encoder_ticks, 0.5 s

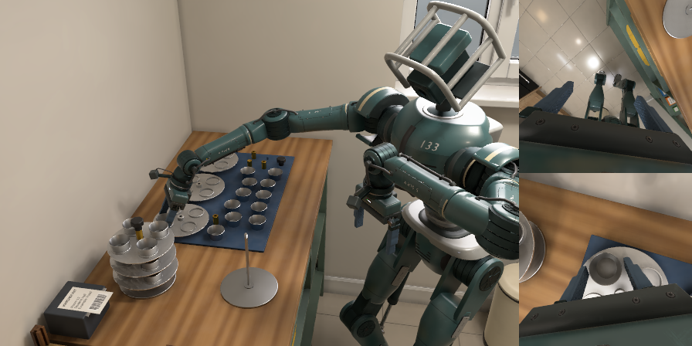R joints 80 41 -92 42 -96 51 14, 680 -455 50, 45 -10 -89, -17 -99 2, 64. L joints 109 42 -89 126 110 -93 84, 329 126 235, 0 0 -100, 0 -100 0, 110. Torso joints 416. Base. Camera 1014 917 1021, -38 -77 -51, -89 46 -4
2953,2518,999,2525,957,2633,2202,64,3288,2528,1037,3478,3295,991,3006,110,416,0,0,2048

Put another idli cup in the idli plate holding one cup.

3002,2620,978,2736,905,2687,2316,64,3288,2528,1037,3478,3295,991,3005,110,416,0,0,2048
